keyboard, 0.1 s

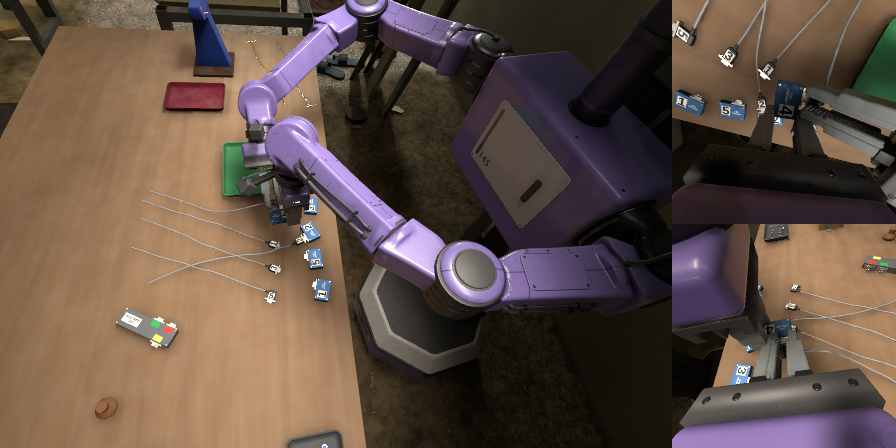R -67 627 441, 21 57 -79, -97 -1 -26, 14. L -25 636 419, 0 100 0, -25 0 97, 29. Camera 705, 9 84 53, 99 -11 0

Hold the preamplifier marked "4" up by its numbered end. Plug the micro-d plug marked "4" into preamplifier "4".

R> x14 L> x29
